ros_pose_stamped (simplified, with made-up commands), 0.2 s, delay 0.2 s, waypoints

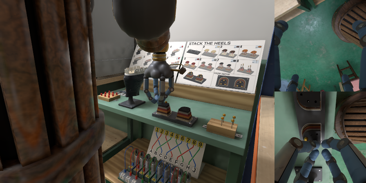R 413 -203 85, 1 -1 -100, -42 91 -2, 14, tips 0 -15 177, 18 0 179, 0 18 178, -18 0 179. L 347 353 277, 0 0 -100, 0 -100 0, 195, tips 0 110 179, 110 0 179, 0 -110 179, -110 0 179. Base. Camera -295 -320 321, 92 29 -27, 30 -96 0
right_pose: {position: {x: 0.4127, y: -0.2031, z: 0.0846}, orientation: {x: -0.213, y: 0.977, z: -0.008, w: 0.003}}
right_gripper: {position: 0.0143}
right_thumb: {thumb_x: 0.0000, thumb_y: -0.0154, thumb_z: 0.1768}
right_index: {index_x: 0.0177, index_y: 0.0000, index_z: 0.1786}
right_middle: {middle_x: 0.0001, middle_y: 0.0185, middle_z: 0.1784}
right_ring: {ring_x: -0.0180, ring_y: 0.0001, ring_z: 0.1787}
left_pose: {position: {x: 0.3470, y: 0.3527, z: 0.2773}, orientation: {x: 1.000, y: -0.001, z: 0.002, w: 0.001}}
left_gripper: {position: 0.1954}
left_thumb: {thumb_x: 0.0000, thumb_y: 0.1097, thumb_z: 0.1789}
left_index: {index_x: 0.1098, index_y: 0.0000, index_z: 0.1788}
left_middle: {middle_x: 0.0000, middle_y: -0.1098, middle_z: 0.1788}
left_ring: {ring_x: -0.1098, ring_y: 0.0000, ring_z: 0.1788}
base: {forward: 0.0000, left: 0.0000, turn_left: 0.000}

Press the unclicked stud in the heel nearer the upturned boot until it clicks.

right_pose: {position: {x: 0.4116, y: -0.2000, z: 0.0934}, orientation: {x: -0.215, y: 0.977, z: -0.003, w: 0.000}}
right_gripper: {position: 0.0190}
right_thumb: {thumb_x: 0.0000, thumb_y: -0.0205, thumb_z: 0.1798}
right_index: {index_x: 0.0160, index_y: 0.0000, index_z: 0.1786}
right_middle: {middle_x: 0.0001, middle_y: 0.0186, middle_z: 0.1784}
right_ring: {ring_x: -0.0178, ring_y: 0.0001, ring_z: 0.1787}
left_pose: {position: {x: 0.3477, y: 0.3530, z: 0.2772}, orientation: {x: 1.000, y: 0.000, z: 0.000, w: -0.001}}
left_thumb: {thumb_x: 0.0000, thumb_y: 0.1098, thumb_z: 0.1788}
left_index: {index_x: 0.1099, index_y: 0.0000, index_z: 0.1788}
left_middle: {middle_x: 0.0000, middle_y: -0.1099, middle_z: 0.1788}
base: {forward: 0.0000, left: 0.0005, turn_left: 0.001}
